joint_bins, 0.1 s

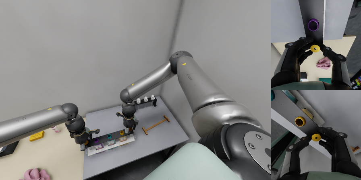R joints 98 36 -127 113 -58 -6 -142, 441 -193 996, -1 0 -100, 58 -81 0, 23, tips 0 -20 145, 23 16 145, 0 21 147, -23 15 146. L joints 86 18 -109 93 -73 -9 144, 505 86 990, 4 8 -100, -93 37 -1, 23, tips 0 20 145, 23 -16 146, 0 -21 147, -23 -16 146. Torso joints 924. Base. Camera 129 -44 1658, 64 -39 -66, -52 -86 0

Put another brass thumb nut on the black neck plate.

127 128 128 128 128 128 128 16 128 128 128 128 128 128 128 128 128 128 128 128 127 128 128 127 128 128 128 16 128 128 128 128 128 128 128 128 128 128 128 128 128 128 128 128
